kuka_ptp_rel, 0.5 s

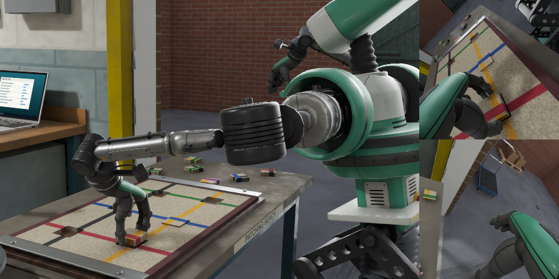R joints 108 73 -69 111 -110 93 -128, 522 -343 1076, 2 -1 -100, 95 -33 2, 96, tips 15 -12 123, 21 106 124, 4 106 125, -13 107 122, -28 104 102. L joints 91 104 -93 94 130 -78 -95, 345 489 842, 1 -1 -100, -23 97 -1, 47, tips 15 -14 124, 24 -76 126, 7 -76 125, -10 -41 64, -21 -39 58. Torso joints 189. Base. Camera -411 1124 1248, 64 -74 -20, -76 -65 2

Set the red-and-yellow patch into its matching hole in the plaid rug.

L: PTP_REL {A1 -0.31, A2 0.04, A3 -0.43, A4 0.08, A5 0.13, A6 0.58, A7 -0.46}
L: GRIP(46.6)
L: SET_thumb({thumb_x 0.2, thumb_y 1.9, thumb_z 0.1})
L: SET_middle({middle_x 0.0, middle_y -1.2, middle_z -0.5})
